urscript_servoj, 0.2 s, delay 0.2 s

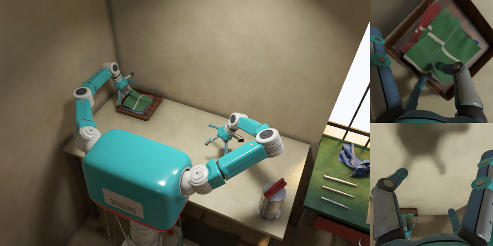R joints 106 70 -110 106 -47 49 72, 452 -203 104, -7 46 -89, -77 54 34, 110, tips 0 -62 123, 96 0 108, 0 62 123, -96 0 108. L joints 73 60 -61 47 -76 79 -90, 621 440 78, 18 -31 -93, -1 -95 31, 26, tips 0 20 123, 96 0 108, 0 -20 123, -96 0 109. Torso joints 334. Base. Camera -716 -554 1460, 64 29 -71, 41 -91 0
servoj([1.8471, 1.2151, -1.9238, 1.8443, -0.8205, 0.8530, 1.2599]) # right
rq_move(32) # right
set_thumb([0.000, -0.062, 0.123]) # right
set_index([0.096, 0.000, 0.108]) # right
set_middle([0.000, 0.062, 0.123]) # right
set_ring([-0.096, 0.000, 0.108]) # right
servoj([1.2669, 1.0495, -1.0563, 0.8138, -1.3207, 1.3731, -1.5724]) # left
rq_move(202) # left
set_thumb([0.000, 0.020, 0.123]) # left
set_index([0.096, 0.000, 0.108]) # left
set_middle([0.000, -0.020, 0.123]) # left
set_ring([-0.096, 0.000, 0.109]) # left
set_torso([0.334])
set_base([0.000, 0.000, 0.0000])

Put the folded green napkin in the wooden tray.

set_index([0.097, 0.000, 0.108]) # right
set_middle([0.000, 0.062, 0.124]) # right
servoj([1.3061, 1.0831, -1.0611, 0.8508, -1.3307, 1.4158, -1.5374]) # left
set_index([0.096, 0.000, 0.109]) # left
set_base([0.000, 0.000, -0.0001])
